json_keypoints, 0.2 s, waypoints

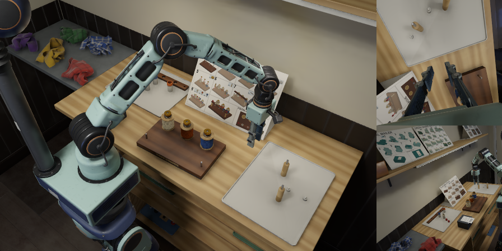R 497 -325 154, -1 1 -100, -100 8 1, 35. Base. Camera -352 -660 1103, 56 43 -71, 60 -80 -1
{"arm": {"points": [497.8, -326.2, 274.3, 524.3, -327.3, 154.0, 469.0, -322.8, 154.6]}, "base": [0.0, 0.0, 0.000]}

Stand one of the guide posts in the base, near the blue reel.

{"arm": {"points": [509.0, -383.7, 271.3, 535.4, -375.1, 151.3, 482.6, -392.3, 151.3]}}
